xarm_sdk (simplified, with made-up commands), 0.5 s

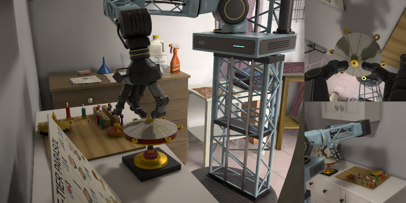R 693 218 968, -3 17 -99, 4 -98 -17, 33, tips 0 -30 157, 30 124 157, 0 27 160, -30 125 157. Base. Camera 1204 899 1283, -58 -76 -30, -79 61 -2
arm.set_servo_cartesian([692.9, 218.0, 968.0, -170.2, 1.5, 2.3])
arm.set_gripper_position(187)
arm.move_thumb(0.0, -29.7, 157.5)
arm.move_index(30.3, 123.8, 157.5)
arm.move_middle(0.0, 27.0, 160.0)
arm.move_ring(-30.3, 124.6, 157.1)
base.move(0.0, 0.0, 0.0)

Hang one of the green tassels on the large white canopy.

arm.set_servo_cartesian([691.9, 203.6, 1000.1, -179.2, 0.3, 3.7])
arm.set_gripper_position(156)
arm.move_thumb(0.0, -27.6, 157.5)
arm.move_index(30.3, 124.2, 157.1)
arm.move_middle(0.0, 24.9, 159.0)
arm.move_ring(-30.3, 123.7, 157.2)
